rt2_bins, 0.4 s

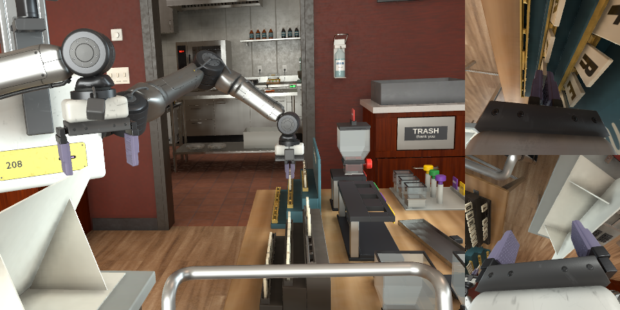R 552 45 357, 0 0 -100, 0 -100 0, 94. L 21 774 124, 0 0 -100, 57 82 0, 5. Base. Camera 1329 -110 508, -87 45 -19, 46 88 -5

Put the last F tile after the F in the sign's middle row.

0 128 128 128 128 128 128 0 128 128 120 128 128 128 255 128 128 128
